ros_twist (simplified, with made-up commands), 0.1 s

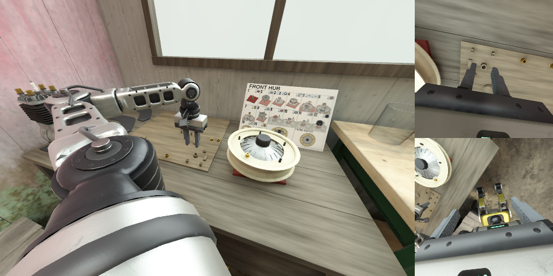R 340 25 488, 0 0 -100, 0 -100 0, 110. L 259 492 118, 0 1 -100, -62 78 0, 32. Base. Head 60 35. Camera 85 76 449, 42 71 -57, 86 -51 0

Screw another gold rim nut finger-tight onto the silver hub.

right_twist: {linear: {x: 0.000, y: 0.000, z: 0.000}, angular: {x: 0.00, y: 0.00, z: 0.00}}
right_gripper: {position: 0.110}
left_twist: {linear: {x: -0.110, y: 0.108, z: -0.063}, angular: {x: -0.01, y: -0.01, z: 0.68}}
left_gripper: {position: 0.032}
cmd_vel: {linear: {x: 0.000, y: 0.000}, angular: {z: 0.00}}
head: {pan: 0.00, tilt: 0.00}
